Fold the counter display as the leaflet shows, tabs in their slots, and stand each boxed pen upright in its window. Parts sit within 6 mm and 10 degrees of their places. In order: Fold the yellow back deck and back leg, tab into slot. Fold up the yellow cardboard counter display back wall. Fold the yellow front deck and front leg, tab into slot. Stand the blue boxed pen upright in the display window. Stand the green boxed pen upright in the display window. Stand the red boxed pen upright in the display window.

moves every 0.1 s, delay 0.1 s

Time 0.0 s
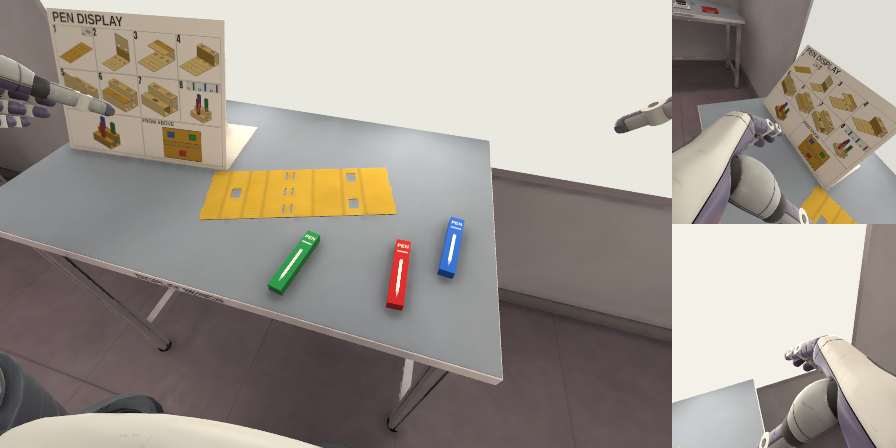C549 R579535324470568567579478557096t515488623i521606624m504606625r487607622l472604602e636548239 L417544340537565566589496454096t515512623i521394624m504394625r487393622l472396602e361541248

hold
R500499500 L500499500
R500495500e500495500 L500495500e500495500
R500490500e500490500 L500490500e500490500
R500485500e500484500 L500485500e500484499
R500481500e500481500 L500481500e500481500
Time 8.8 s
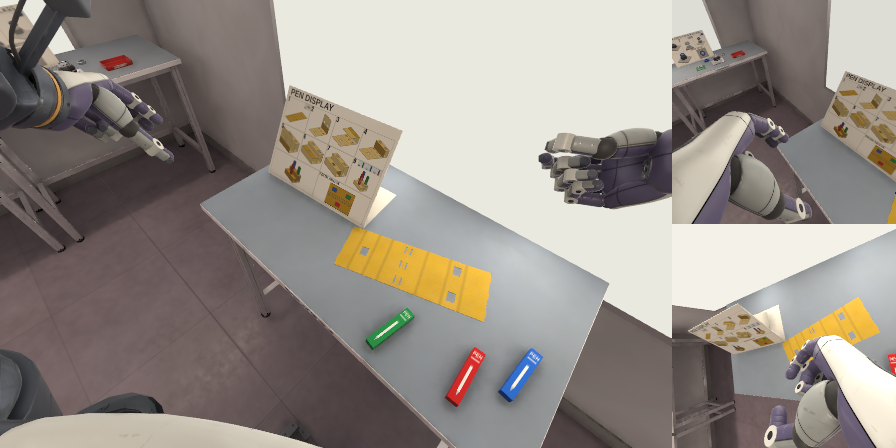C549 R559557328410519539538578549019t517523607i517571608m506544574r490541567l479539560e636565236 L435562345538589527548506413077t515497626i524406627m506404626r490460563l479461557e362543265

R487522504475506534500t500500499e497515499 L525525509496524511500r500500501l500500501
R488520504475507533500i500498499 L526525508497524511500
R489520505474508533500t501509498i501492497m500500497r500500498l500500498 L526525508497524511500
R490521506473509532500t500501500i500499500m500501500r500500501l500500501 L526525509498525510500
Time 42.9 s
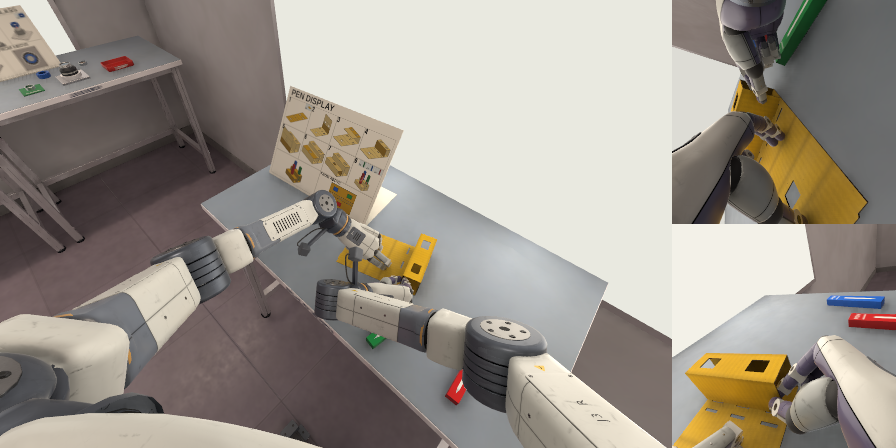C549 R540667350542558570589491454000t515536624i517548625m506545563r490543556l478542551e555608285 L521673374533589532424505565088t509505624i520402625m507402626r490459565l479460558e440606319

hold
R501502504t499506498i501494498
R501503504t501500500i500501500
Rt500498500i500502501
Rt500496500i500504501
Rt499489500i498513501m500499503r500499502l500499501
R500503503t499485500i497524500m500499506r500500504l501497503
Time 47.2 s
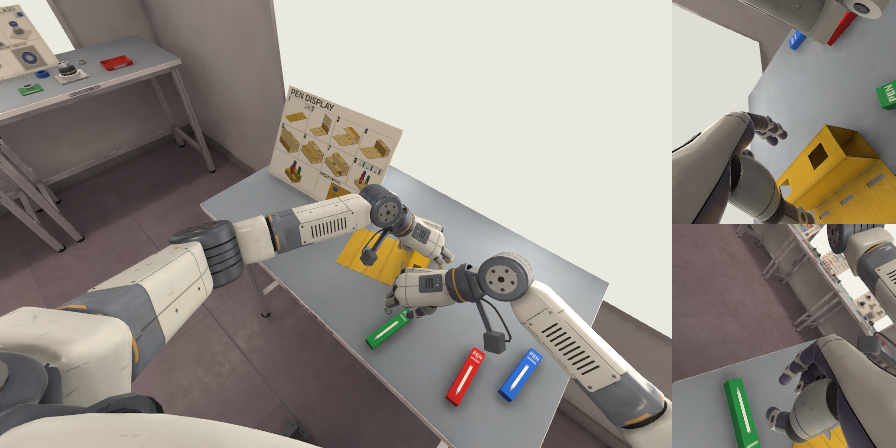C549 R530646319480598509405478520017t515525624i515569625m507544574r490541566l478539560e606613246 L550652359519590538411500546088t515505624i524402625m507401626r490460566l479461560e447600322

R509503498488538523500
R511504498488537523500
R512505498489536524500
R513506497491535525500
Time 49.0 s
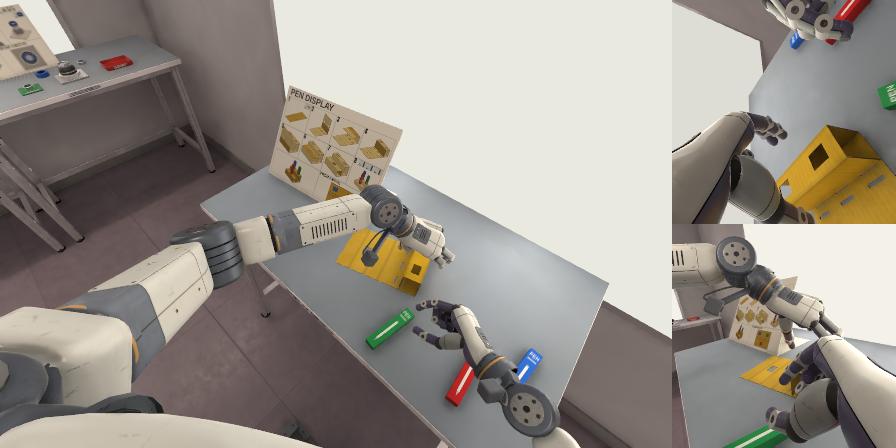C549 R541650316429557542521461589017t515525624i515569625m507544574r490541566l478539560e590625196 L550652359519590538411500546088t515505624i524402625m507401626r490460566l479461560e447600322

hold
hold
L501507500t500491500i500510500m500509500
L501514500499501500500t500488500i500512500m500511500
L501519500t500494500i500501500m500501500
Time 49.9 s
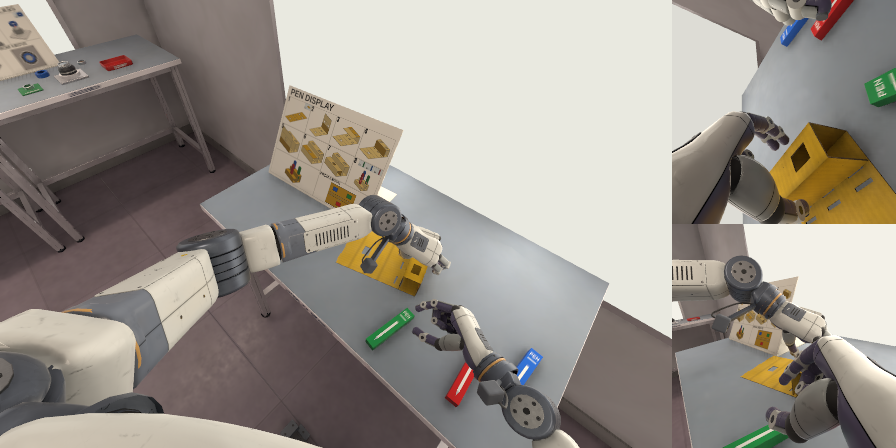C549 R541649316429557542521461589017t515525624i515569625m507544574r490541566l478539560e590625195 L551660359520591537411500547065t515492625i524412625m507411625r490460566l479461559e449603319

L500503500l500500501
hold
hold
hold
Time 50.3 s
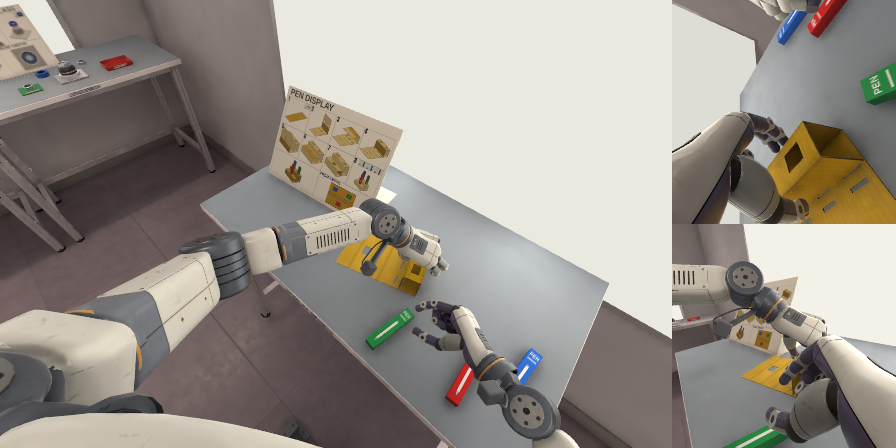C549 R541649316429557542521461589017t515525624i515569625m507544574r490541566l478539560e590625195 L551662359520591537411500546064t515493625i523413625m507413625r490460567l479461560e450604319

Lt500496500i500505500m500505500r500500499
hold
Li500505500m500505500
Lt500497500i500505500m500505500
Lt500497500i500505500m500505500
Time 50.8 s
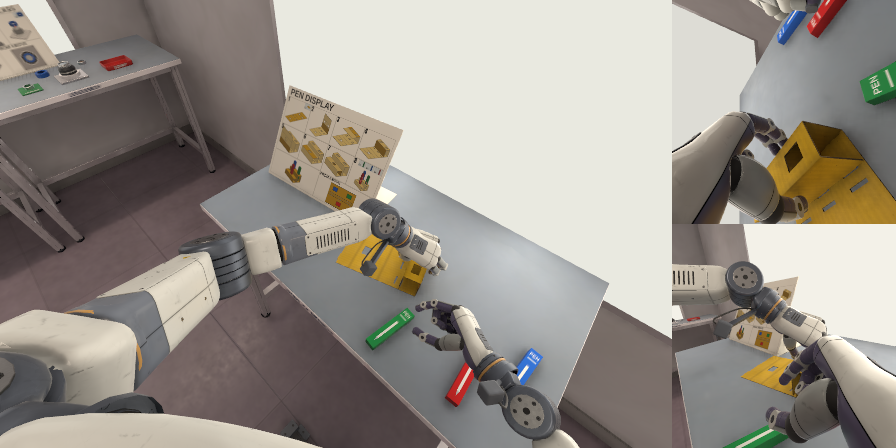C549 R541649316429557542521461589017t515525624i515569625m507544574r490541566l478539560e590625195 L551662359520591537411500546055t515489625i523419625m506418625r490460566l479461560e450604319

Lt500496500i500505500m500505500
Lt500496500i500505500m500505500
Lt500496500i500505500m500505500
Lt500496500i500505500m500505500
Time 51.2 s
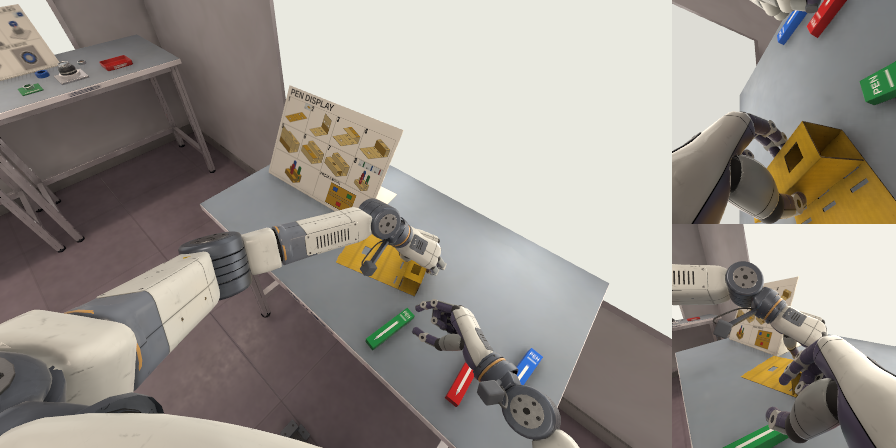C549 R541649316429557542521461589017t515525624i515569625m507544574r490541566l478539560e590625195 L551662359520591537411500546045t515485625i523425625m506425625r490460566l479461560e450604319

Lt500500499i500501500m499500500
Lt500492499i500503499m500502499r500500499l500500499
Lt501484497i499506499m500506498r500500497l501500497
Lt501478496i499509498m500509497
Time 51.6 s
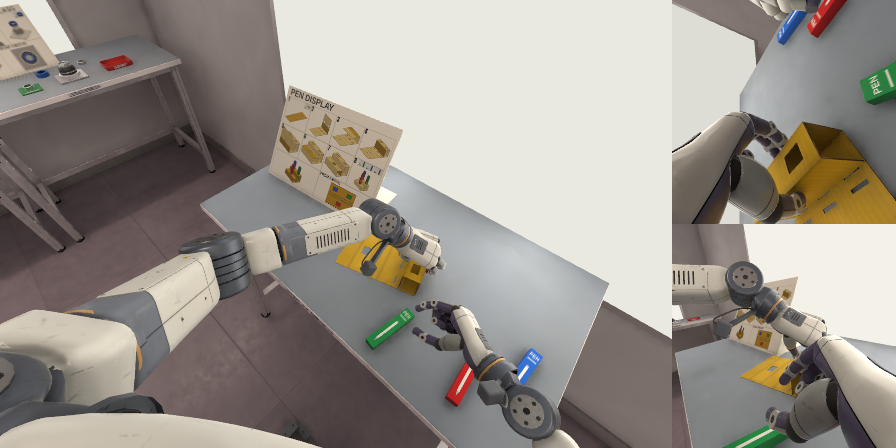C549 R541649316429557542521461589017t515525624i515569625m507544574r490541566l478539560e590625195 L551662359520591537411500546043t515484624i524427625m506426625r490460565l478461559e450604319

Lt501480496r500500497l501499497
Lt501480496i499511498m500511497r500500497l501499497
hold
Lr500500497l500500498
Lr500500497l500500498
hold
Lr500499498l500499498
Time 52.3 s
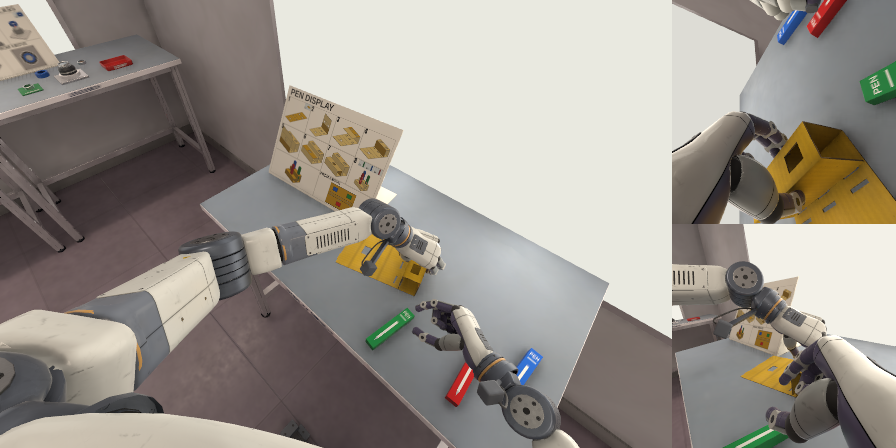C549 R541649316429557542521461589017t515525624i515569625m507544574r490541566l478539560e590625195 L551662359520591537411500546041t515483624i523427625m507427625r490460559l479460553e450604319

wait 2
Lr499499499l500499499
hold
L500497500500499501500
L501490500r500499499
L502485501501495504500
L503483503503488507500
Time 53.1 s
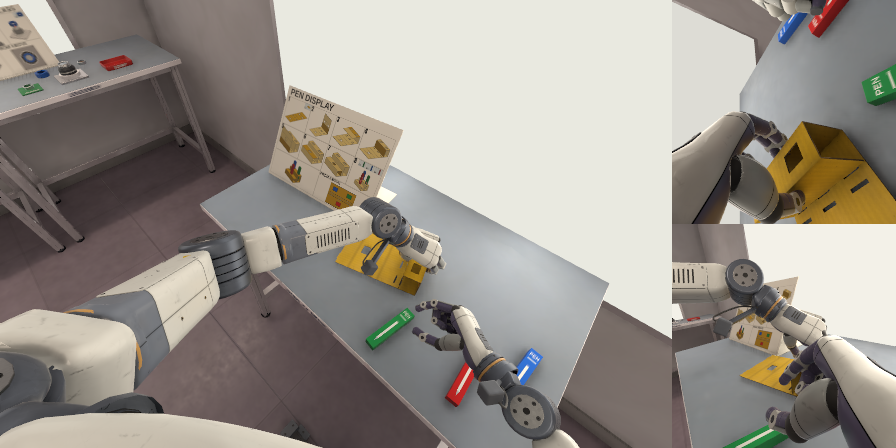C549 R541649316429557542521461589017t515525624i515569625m507544574r490541566l478539560e590625195 L551661359519591537411499546041t515483624i523427625m507427625r490458557l478459551e449603319

L502486506503480507500
L500492510502474504500
L497497513501470501500
L495500514500469500500
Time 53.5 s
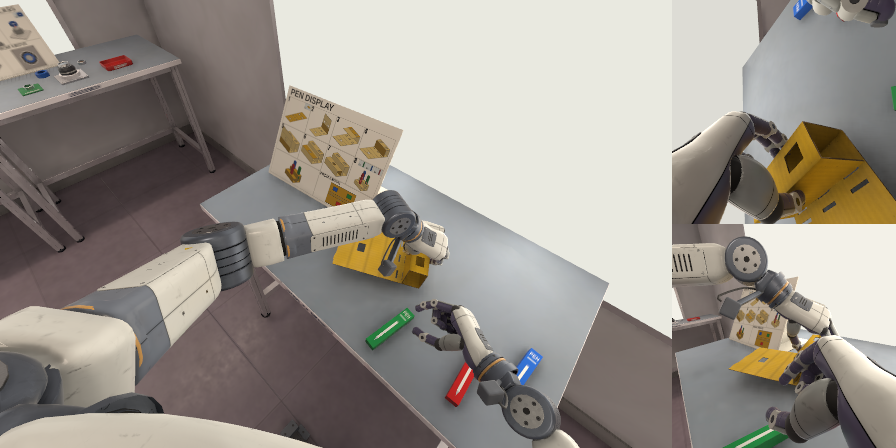C549 R541649316429557542521461589017t515525624i515569625m507544574r490541566l478539560e590625195 L550655362502591542403491523041t515483624i523427625m507427625r490458556l478459551e451600321

L494500515500469499500
L493501515500469500500
L491500516500469500500e512504495
L490501516500469500500
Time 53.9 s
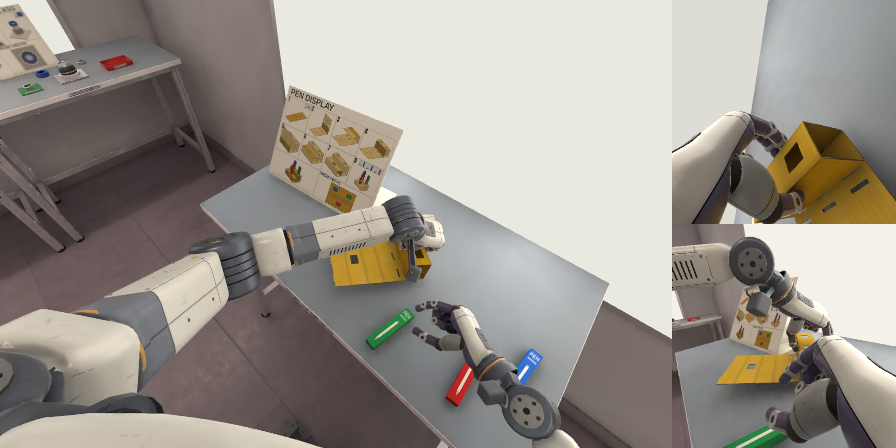C549 R541649316429557542521461589017t515525624i515569625m507544574r490541566l478539560e590625195 L547655368484591539402491481041t515483624i523427625m507427625r490458556l478459551e454604318

L489500516501470500500
L488501515500470500500
L487501515500470500500
L486502514501472500500
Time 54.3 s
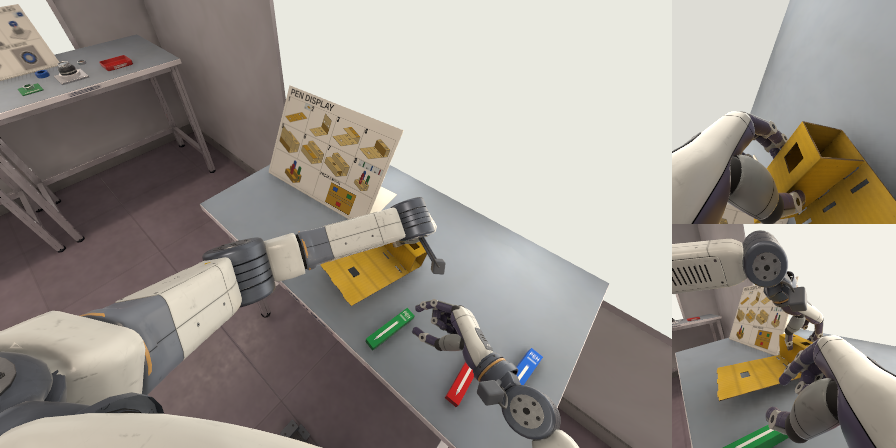C549 R541649316429557542521461589017t515525624i515569625m507544574r490541566l478539560e590625195 L542655374470591529419492442041t515483624i523427625m507427625r490458556l478459551e460605316

L487506510503477499500
L490513504505485497500
L493517500505492496500
L496516498504496497500
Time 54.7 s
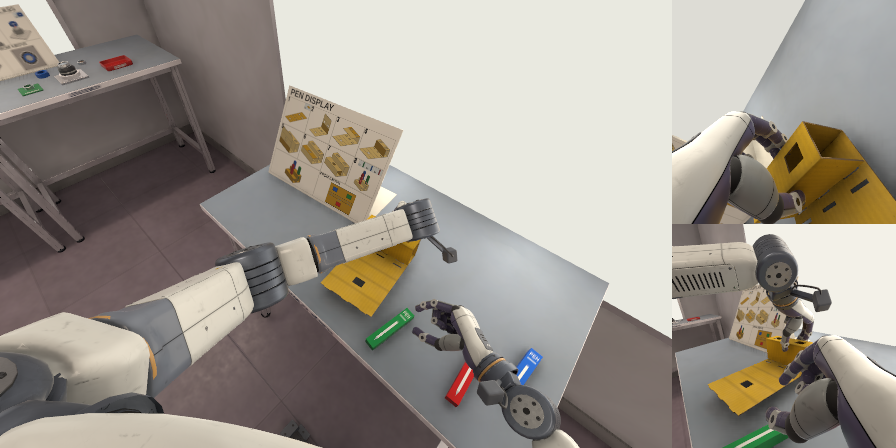C549 R541649316429557542521461589017t515525624i515569625m507544574r490541566l478539560e590625195 L537658378464591521442496419041t515483624i523427625m507427625r490458556l478459551e464606314

L498511499
hold
hold
hold
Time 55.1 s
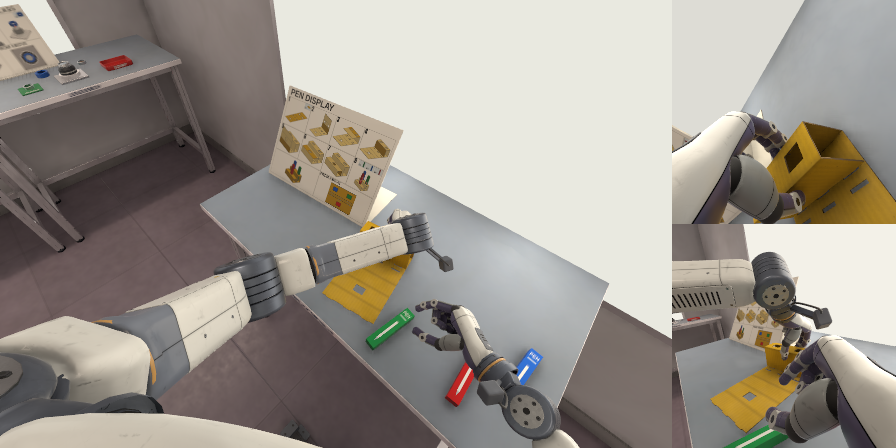C549 R541649316429557542521461589017t515525624i515569625m507544574r490541566l478539560e590625195 L536662377466591523445500417041t515483624i523427625m507427625r490458556l478459551e464609312

Lt502479496m499510498r500499499
Lt502484497i500508498m499507498
Lt501495500i500503500m500503500r499500500
Lt500501500i500499500m501499500r500501500
Lt500503500i500497500m501497500
Lt500505500i500495500m500495500
Lt500511500i500486500m500487500r500502503l500500503
Lt500508500i500489500m499489500r500501506l500501503
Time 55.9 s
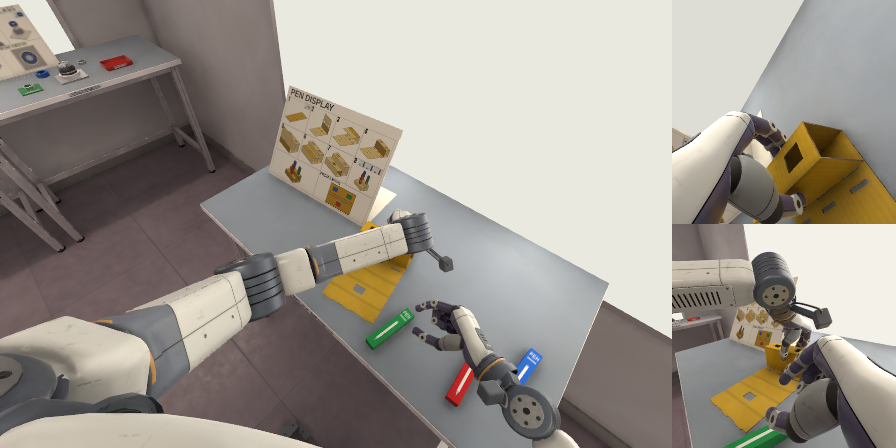C549 R541649316429557542521461589017t515525624i515569625m507544574r490541566l478539560e590625195 L536662377465591523444500417047t515486624i524424625m507424625r490458556l478459551e464609312

Lt500504500r500501505l501503504
Ll501502504
Lr500500502l500500503
Lr500500502l500499503
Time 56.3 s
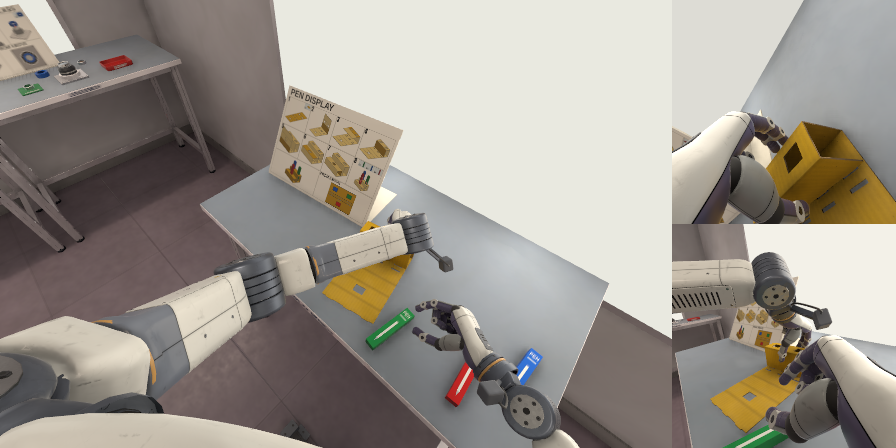C549 R541649316429557542521461589017t515525624i515569625m507544574r490541566l478539560e590625195 L536662377465591523444500417065t515494624i524413625m506413625r490460562l479461556e463609312

Lr500500502l500500502
Lr500500502
Lr500500502l500500501
L500499501499500499500r500500502
L498495502496500495500l501500501
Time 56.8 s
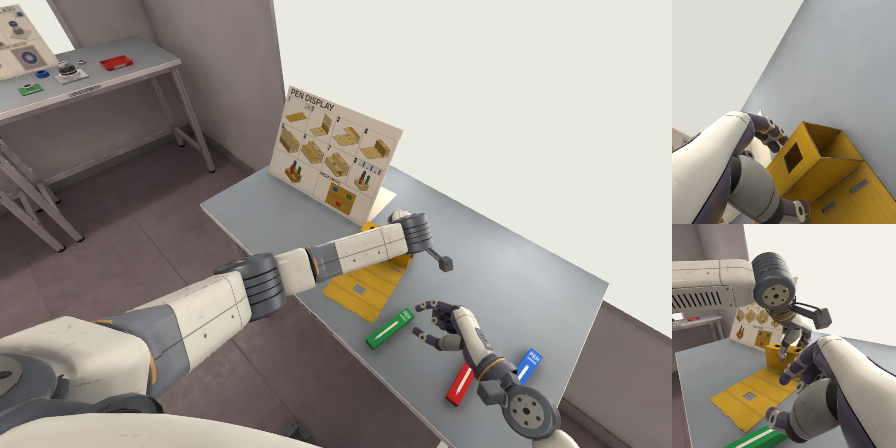C549 R541649316429557542521461589017t515525624i515569625m507544574r490541566l478539560e590625195 L536662377466591523444500417065t515493624i524413625m506413625r490460565l478461559e464609312

L495489504493500489500e482498507
L492486505489500483500
L490485506486500479500
L490490506484500477500
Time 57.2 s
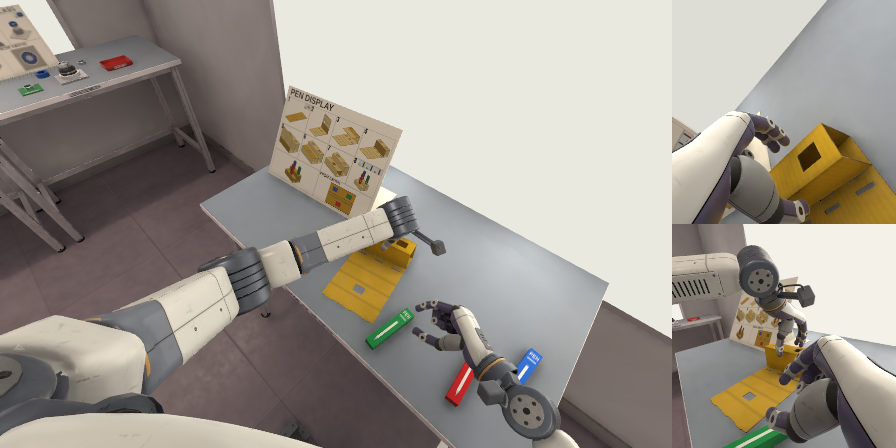C549 R541649316429557542521461589017t515525624i515569625m507544574r490541566l478539560e590625195 L535658378482598512444500417065t515493624i524413625m506413625r490460566l479461560e457608314

L491493507484500476500
L491496506486500478500
L492497505488500481500
L494498504490500485500
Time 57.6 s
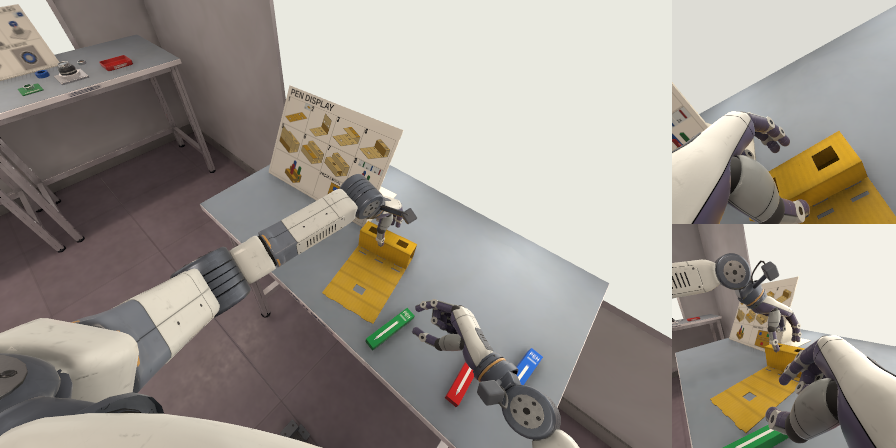C549 R541649316429557542521461589017t515525624i515569625m507544574r490541566l478539560e590625195 L532655380513599492444500417065t515493624i524413625m506413625r490460566l479461560e447610314

L495499504492500488500
L498499502496500493500
hold
hold
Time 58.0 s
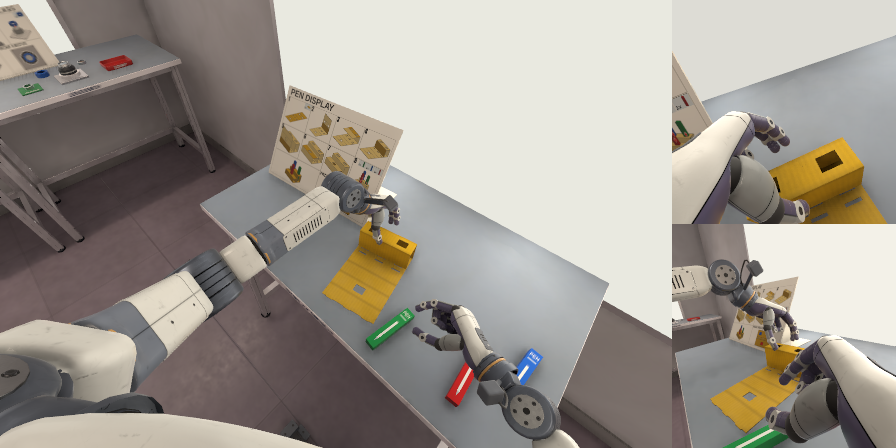C549 R541649316429557542521461589017t515525624i515569625m507544574r490541566l478539560e590625195 L531655381526595483444501417065t515493624i524413625m506413625r490460566l479461560e444610313

R493503509
R485507520
R477510529
R475512532 L499501501
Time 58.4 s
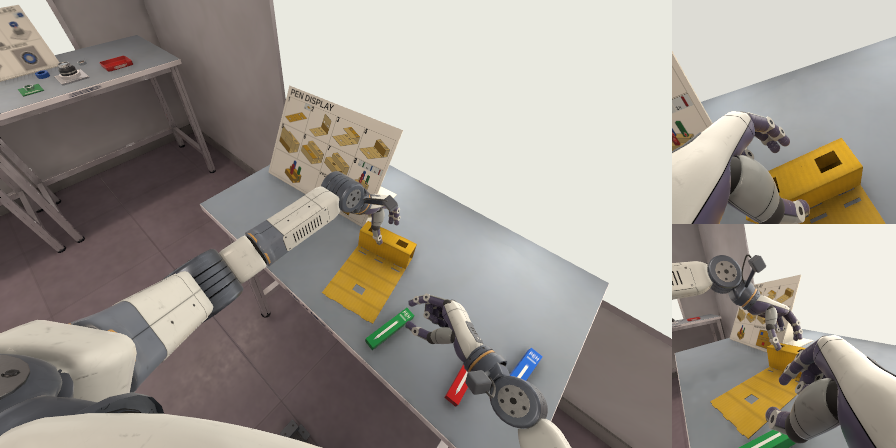C549 R537651321429557542521461589017t515525624i515569625m507544574r490541566l478539560e586627199 L531655381526595483444501417065t515493624i524413625m506413625r490460566l479461560e444611313

R478516528e477514528
R483520521e488508524
R491522512500500500500e502502517
R497520504
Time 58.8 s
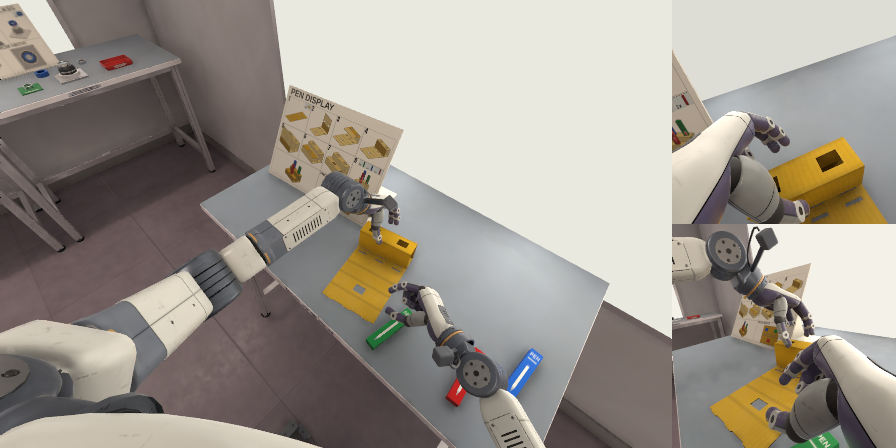C549 R529658331429557542521461590017t515525624i515569625m507544574r490541566l478539560e578633210 L531655381526595483444501417065t515493624i524413625m506413625r490460566l479461560e444611313

R501513500
R501505500
hold
hold
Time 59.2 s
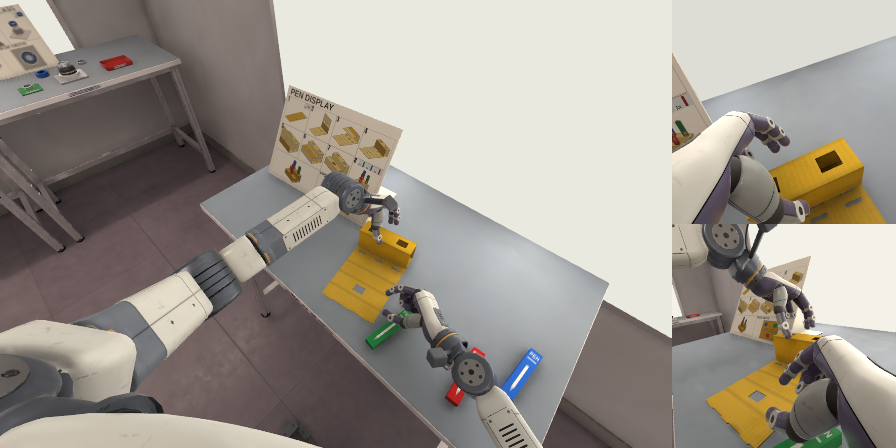C549 R528662332429557542521461589017t515525624i515569625m507544574r490541566l478539560e582632213 L531655381526595483444501417065t515493624i524413625m506413625r490460566l479461560e444610313

hold
L500508499
L500514499
L500517498
